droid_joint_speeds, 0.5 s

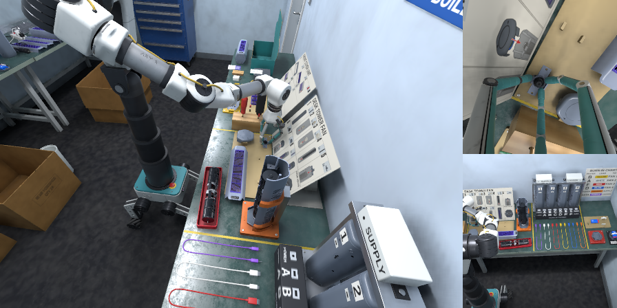R joints 52 -2 -71 52 50 -82 -129, 610 52 20, -4 0 -100, -100 1 4, 26, tips 0 -24 199, 13 11 199, -13 11 199. Torso joints 480. Base. Camera 500 -735 754, -5 67 -74, 99 12 4

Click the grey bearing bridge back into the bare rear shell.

[0.01, 0.04, 0.02, 0.12, 0.00, -0.08, 0.04, 0.93, 0.000, 0.000, 0.000, 0.004, -0.002, 0.000, -0.002, -0.003, -0.002, 0.000, 0.000, 0.000, 0.000]
